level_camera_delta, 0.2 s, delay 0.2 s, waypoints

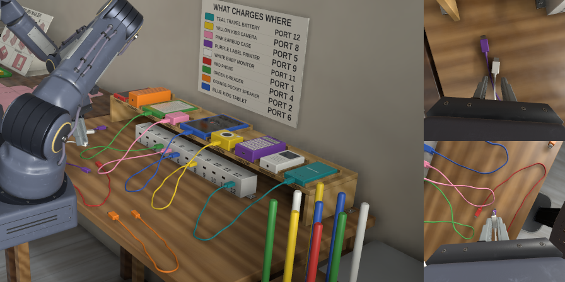R -341 598 1531, 24 97 -10, -37 0 -93, 11. L -414 671 1841, 24 97 10, 40 0 -92, 30. Base. Camera 696, 2 35 94, 100 -5 0

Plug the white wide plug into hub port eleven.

R500500499500500500489 L522510510500501500500 B500500500
